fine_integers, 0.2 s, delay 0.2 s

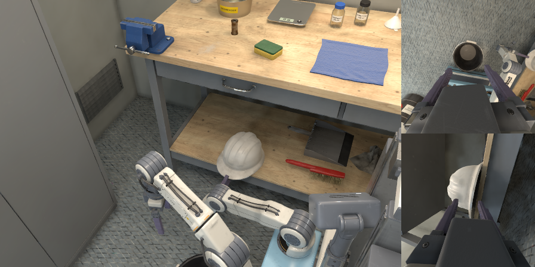R 677 -474 8, -8 -95 29, -2 -29 -96, 48. L 653 73 478, 0 0 -100, 29 -96 0, 80. Camera 239 538 1420, 35 -62 -70, -90 -43 -6
67724,-47431,793,-783,-18248,24715,4800,65341,7309,47780,31037,4673,8,8000

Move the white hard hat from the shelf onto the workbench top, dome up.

67493,-50734,766,-789,-18101,24849,4800,65338,7317,47778,31038,4676,8,8000
